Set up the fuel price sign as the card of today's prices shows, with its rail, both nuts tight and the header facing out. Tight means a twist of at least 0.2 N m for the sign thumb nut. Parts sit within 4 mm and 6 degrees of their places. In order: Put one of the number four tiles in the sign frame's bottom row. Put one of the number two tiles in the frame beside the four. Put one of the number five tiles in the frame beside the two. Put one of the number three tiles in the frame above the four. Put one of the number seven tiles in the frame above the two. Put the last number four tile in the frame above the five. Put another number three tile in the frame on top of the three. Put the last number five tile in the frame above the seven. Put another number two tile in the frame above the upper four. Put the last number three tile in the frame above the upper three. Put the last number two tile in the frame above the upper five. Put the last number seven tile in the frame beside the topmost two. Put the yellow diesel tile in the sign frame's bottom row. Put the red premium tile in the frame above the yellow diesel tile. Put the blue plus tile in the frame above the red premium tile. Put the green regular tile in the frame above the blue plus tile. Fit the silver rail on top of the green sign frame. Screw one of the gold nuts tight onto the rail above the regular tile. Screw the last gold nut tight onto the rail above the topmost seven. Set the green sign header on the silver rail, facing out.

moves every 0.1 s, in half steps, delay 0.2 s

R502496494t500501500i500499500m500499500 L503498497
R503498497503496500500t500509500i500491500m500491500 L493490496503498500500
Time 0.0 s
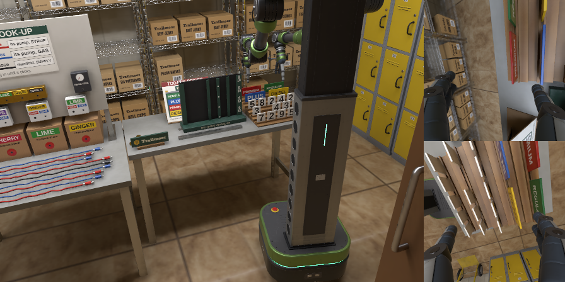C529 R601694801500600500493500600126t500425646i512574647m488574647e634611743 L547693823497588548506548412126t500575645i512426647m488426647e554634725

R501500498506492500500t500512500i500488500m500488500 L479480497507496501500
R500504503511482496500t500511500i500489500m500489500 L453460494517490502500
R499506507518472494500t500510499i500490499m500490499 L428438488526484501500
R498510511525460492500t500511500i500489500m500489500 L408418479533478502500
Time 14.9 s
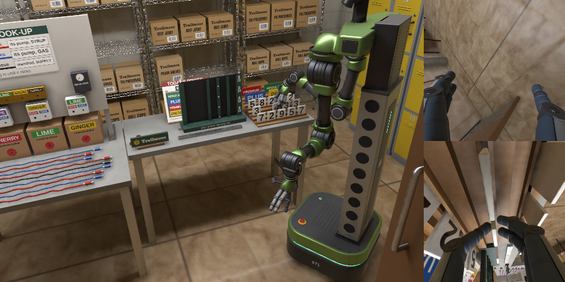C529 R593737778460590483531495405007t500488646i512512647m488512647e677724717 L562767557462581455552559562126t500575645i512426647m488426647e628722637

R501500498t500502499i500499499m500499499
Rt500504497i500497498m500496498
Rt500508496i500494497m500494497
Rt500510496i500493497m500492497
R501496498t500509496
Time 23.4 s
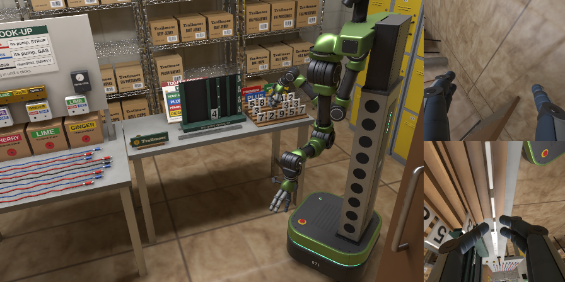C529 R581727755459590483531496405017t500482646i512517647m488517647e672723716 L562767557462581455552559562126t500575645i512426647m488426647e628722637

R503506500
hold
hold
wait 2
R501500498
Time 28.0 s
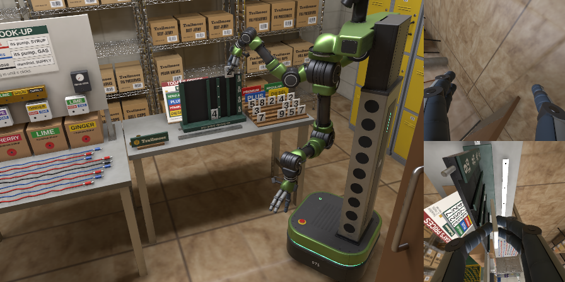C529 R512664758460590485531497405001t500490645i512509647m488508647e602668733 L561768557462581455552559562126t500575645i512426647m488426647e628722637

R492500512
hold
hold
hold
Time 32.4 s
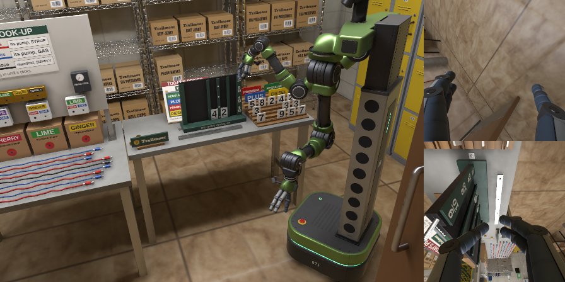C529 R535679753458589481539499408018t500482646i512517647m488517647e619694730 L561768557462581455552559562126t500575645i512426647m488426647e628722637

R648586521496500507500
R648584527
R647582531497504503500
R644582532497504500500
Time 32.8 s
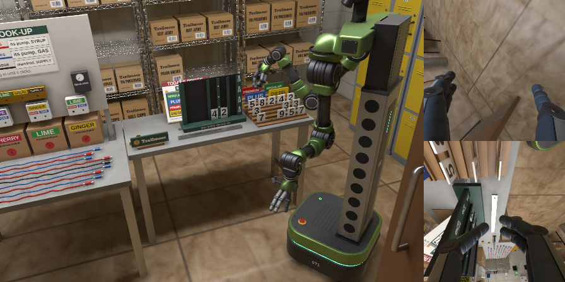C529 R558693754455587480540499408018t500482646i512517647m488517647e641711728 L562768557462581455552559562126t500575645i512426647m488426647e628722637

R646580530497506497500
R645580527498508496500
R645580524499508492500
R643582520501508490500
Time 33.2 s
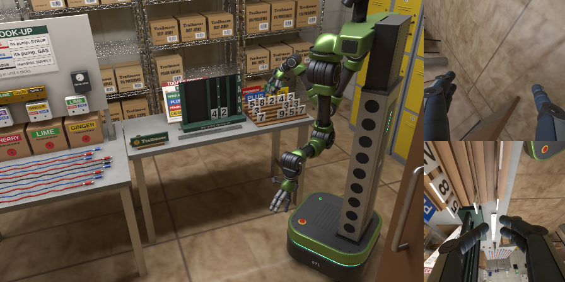C529 R582706760454586479538498407018t500482646i512517647m488517647e664721723 L562767557462581455552559562126t500575645i512426647m488426647e628722637

R633584514502508489500
R615584507501508490500
R584576504501506490500
R552562500
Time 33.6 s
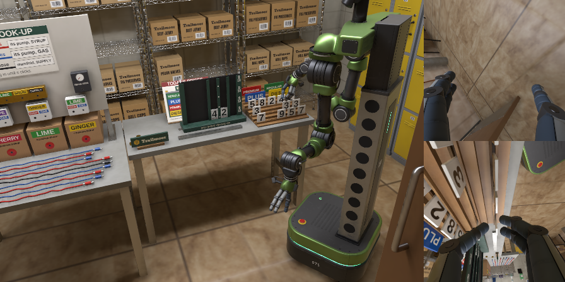C529 R605720764457588481534496406018t500482646i512517647m488517647e683724711 L562767557462581455552559562126t500575645i512426647m488426647e628722637

R526540501
R511522499
hold
hold
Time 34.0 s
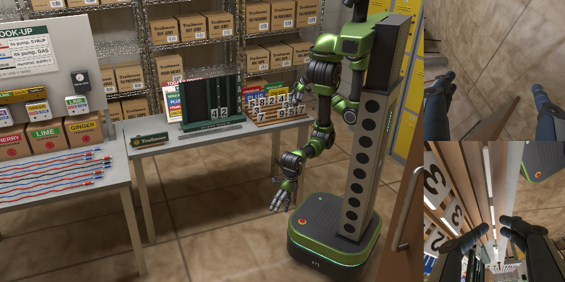C529 R616730765460590482531495405018t500482646i512517647m488517647e691724701 L562767557462581455552559562126t500575645i512426647m488426647e628722637

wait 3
R500498500
hold
hold
R500516500
R499532502
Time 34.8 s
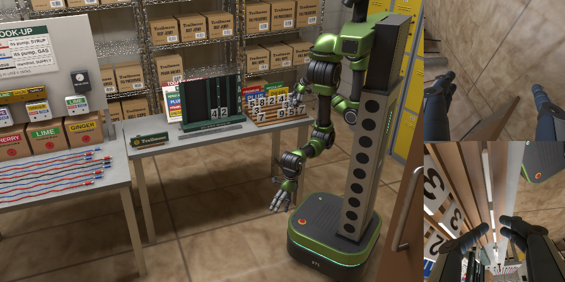C529 R616731765460590483531495405018t500482646i512517647m488517647e692724701 L562767557462581455552559562126t500575645i512426647m488426647e628722637

R500548500
R500552500t500505500i500496500m500495500
R501542498i500495500m500494500
R501530498t500505500m500494500
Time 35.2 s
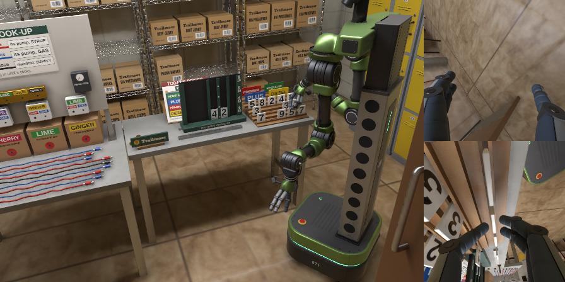C529 R616735765460590482531495405018t500482646i512517647m488517647e693723699 L562767557462581455552559562126t500575645i512426647m488426647e628722637

R501516498t500506500i500495500m500494500
Rt500506500i500495500m500494500
Rt500506500i500495500m500494500
Rt500500499i500495500m500499499
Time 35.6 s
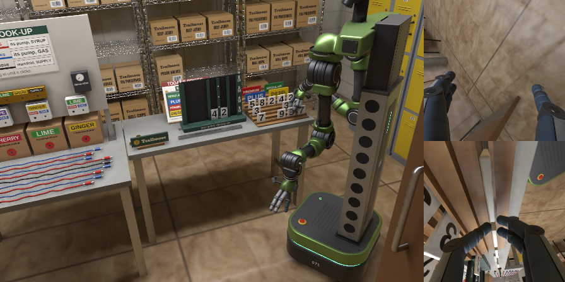C529 R616741765460590482531495405006t500488646i512512647m488511647e695723697 L562767557462581455552559562126t500575645i512426647m488426647e628722637

Rt500504498i500498499m500496498
Rt500508497i500496498m500493497
R500490500t500511495i500495497m500491496
R500470500i500494497
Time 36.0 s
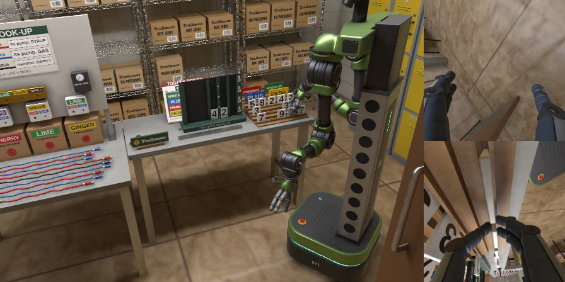C529 R616742765460590483531495405003t500489646i512509647m488509647e695723697 L562767557462581455552559562126t500575645i512426647m488426647e628722637

R498438506503500500500
R493406518506502500500t500509496
R483378533511502499500
R471362552517504499500
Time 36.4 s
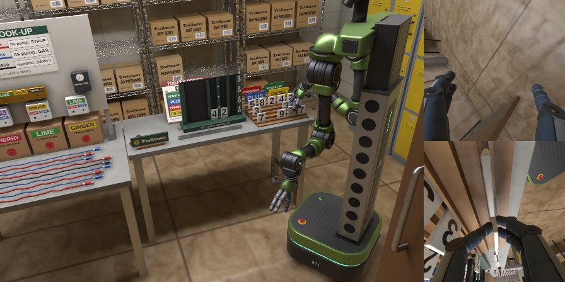C529 R615738765460590483531496405001t500491645i512509647m488509647e694723698 L562767557462581455552559562126t500575645i512426647m488426647e628722637

R459356563521504500500
R450352565521506500500
R439350556520506501500
R431350544519506503500
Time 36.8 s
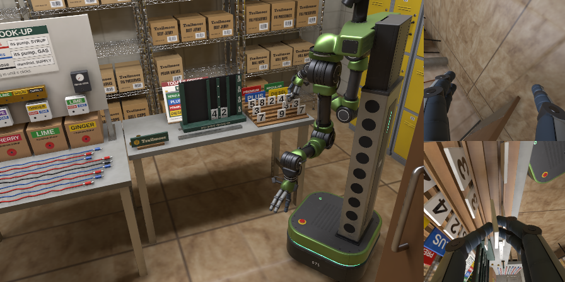C529 R611718772460591491529503404001t500491645i512510647m488509647e682724712 L562767557462581455552559562126t500575645i512426647m488426647e628722637

R415358525513504506500
R398368505506500508500
R381388482498496509500
R365412463491492508500
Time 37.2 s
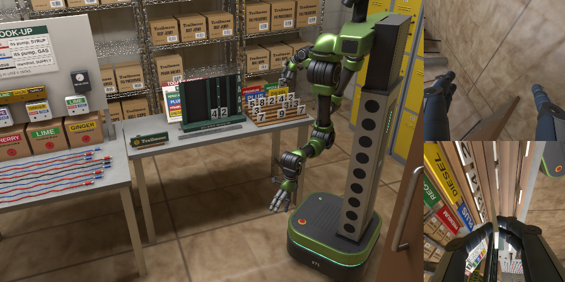C529 R600694780459591502526514404001t500491645i512510647m488509647e661718731 L562767557462581455552559562126t500575645i512426647m488426647e628722637

R356436447488490505500
R351452438485490503500
R348462435483490501500
R346464434482492500500
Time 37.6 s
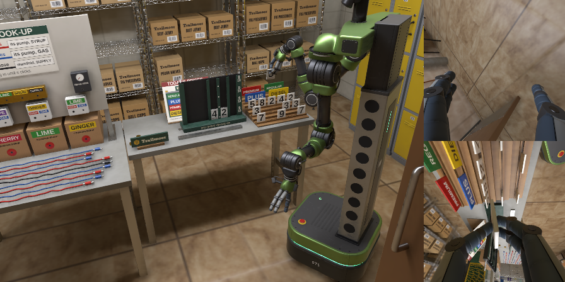C529 R579678776455589498529512405001t500491645i512510647m488509647e641708739 L562767557462581455552559562126t500575645i512426647m488426647e628722637

R345458444484496497500
R345450456485500495500
R347446479491502495500
R354452504494504498500
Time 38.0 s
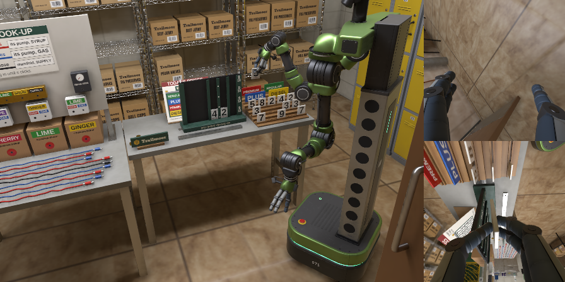C529 R554672765457589487533502406001t500491645i512510647m488509647e625697737 L562768557462581455552559562126t500575645i512426647m488426647e628722637

R375464522497504497500
R406482533
R441494531t500508497i500492497m500492497
hold
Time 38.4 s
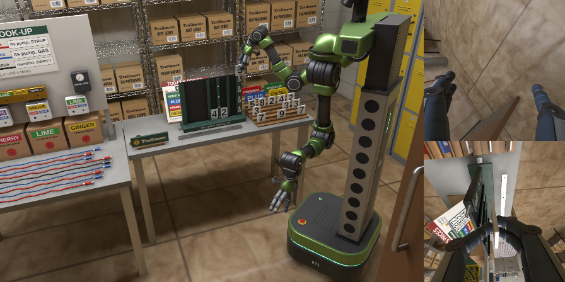C529 R530664763460590483532497405001t500491645i512510647m488509647e610680736 L561768557462581455552559562126t500575645i512426647m488426647e628722637

hold
R500500506
R503500503502502501500
hold
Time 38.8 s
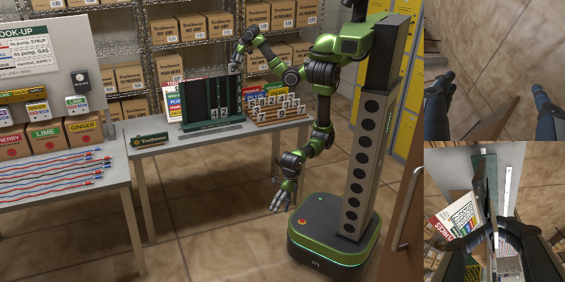C529 R522664766460590483531496405001t500490645i512509646m488509647e607674738 L561768557462581455552559562126t500575645i512426647m488426647e628722637

hold
hold
hold
hold
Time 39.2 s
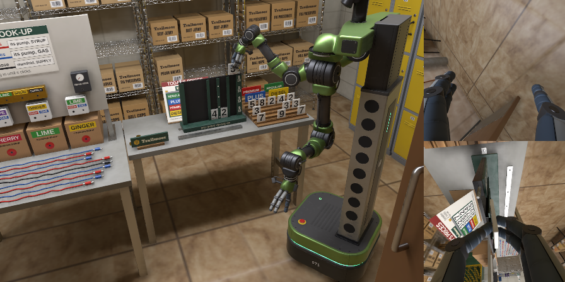C529 R522664767460590484530497405001t500490645i512509646m488509647e607675738 L561768557462581455552559562126t500575645i512426647m488426647e628722637

R504498501
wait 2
R502502507499496502500
R500506516497492500500
R498512524
R496514526
R497514519
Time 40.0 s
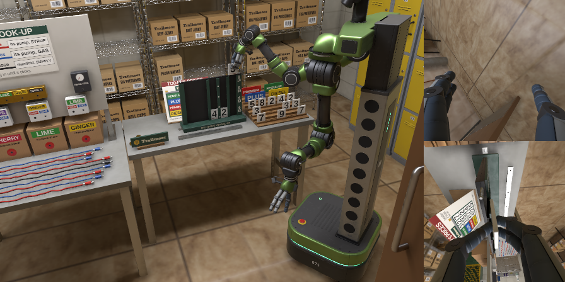C529 R522665769460590482533496406001t500490645i512509646m488509647e608674739 L561768557462581455552559562126t500575645i512426647m488426647e628722637

R499514510
R503520503502500501500
R503526500
R504532498
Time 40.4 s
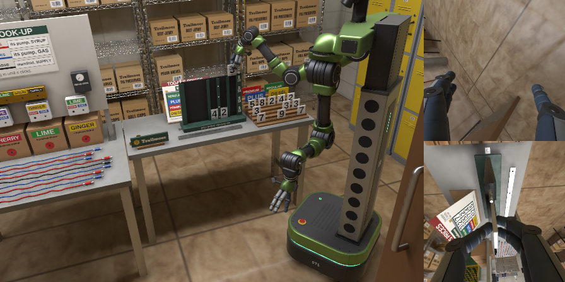C529 R521667771460590482534496406001t500490645i512509646m488508647e608675740 L561768557462581455552559562126t500575645i512426647m488426647e628722637

R503532497
R504524498
hold
R503502500
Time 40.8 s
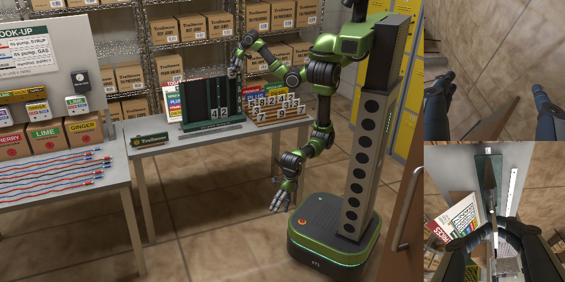C529 R521672771460590482534497406001t500490646i512509646m488508647e610678739 L561768557462581455552559562126t500575645i512426647m488426647e628722637

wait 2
R503494500t500504498i500496498m500496498
R503492500t500499500i500499500m500499500
R503492500t500498500i500502500m500502500
R503492500t500498500i500503500m500503500
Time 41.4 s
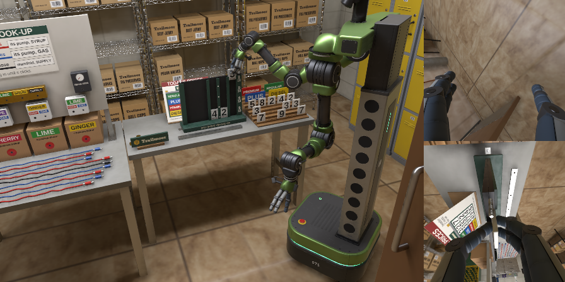C529 R521673770460590482534497406002t500490646i512509646m488509647e610679739 L561768557462581455552559562126t500575645i512426647m488426647e628722637

Rt500497500i500504500m500504500
R503490500t500494500i500507500m500508500
R503478500i500505500m500506500
R507462498
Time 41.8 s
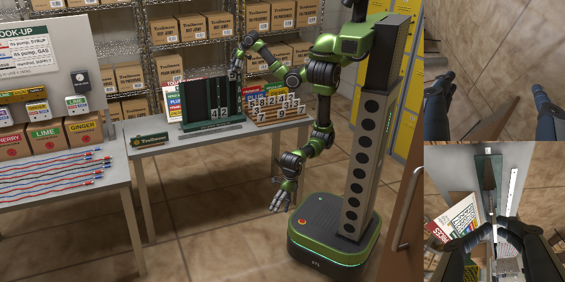C529 R521672770460590482534497406007t500487646i512512647m488511647e610678739 L561768557462581455552559562126t500575645i512426647m488426647e628722637

R526448482501496508500
R551446462503494518500
R584472443505492525500
R609512435506492526500
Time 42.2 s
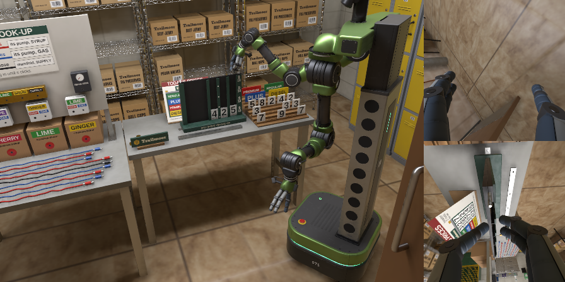C529 R522668770459590482534497406017t500482646i512516647m488517647e609677740 L561768557462581455552559562126t500575645i512426647m488426647e628722637

R614560447506496518500
R608596469506500505500
R589622495504506493500
R573636513503508484500m500500499
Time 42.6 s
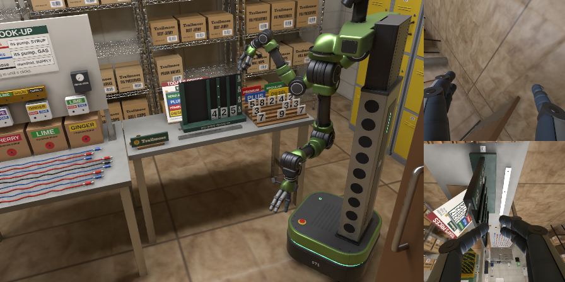C529 R536667761448584483537505407018t500482646i512517647m488517647e619691736 L562768557462581455552559562126t500575645i512426647m488426647e628722637

R561644524500508482500
R557646528497508482500
R555648528493506484500
R550646527490506487500
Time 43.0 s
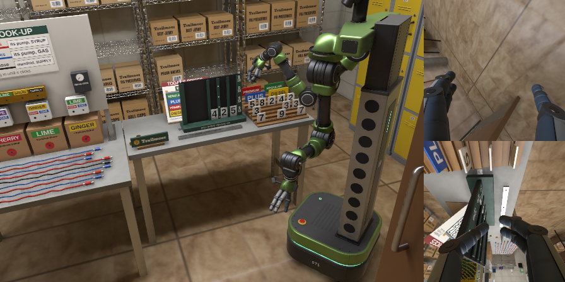C529 R549688762452587487534505406017t500482646i512517647m488517646e634706731 L562768557462581455552559562126t500575645i512426647m488426647e628722637

R541642522491504489500
R532630515492502493500
R522606508
R513578503497500500500
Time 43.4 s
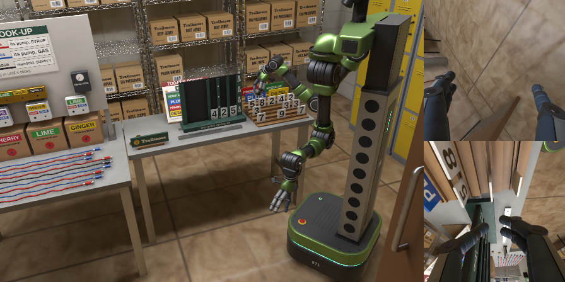C529 R557712767459590485531498405017t500482646i512517647m488517646e647714728 L562767557462581455552559562126t500575645i512426647m488426647e628722637

R507546501
hold
hold
hold
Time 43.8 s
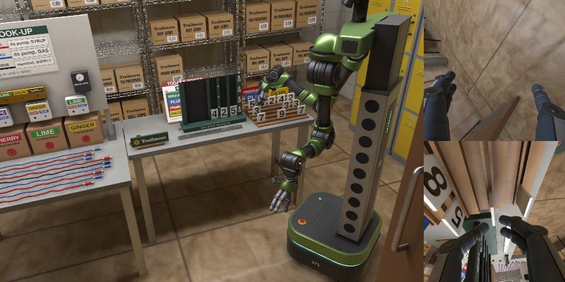C529 R560726768460590482531495405017t500482646i512517647m488517646e654718725 L562767557462581455552559562126t500575645i512426647m488426647e628722637

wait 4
R500498500
hold
hold
hold
R501514498
R501530498
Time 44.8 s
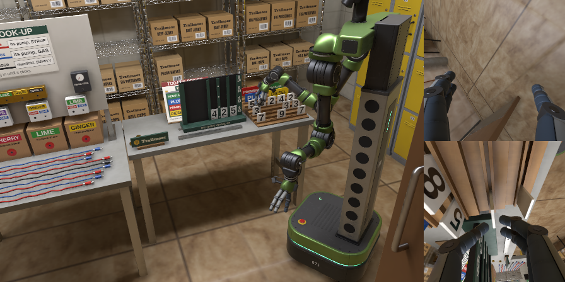C529 R559727768460590482531495405017t500482646i512517647m488517646e655718725 L562768557462581455552559562126t500575645i512426647m488426647e628722637

R501548498
R503552500t500505500i500496500m500497500
R503542500t500506500i500495500m500496500
R503530500t500506500i500495500m500496500
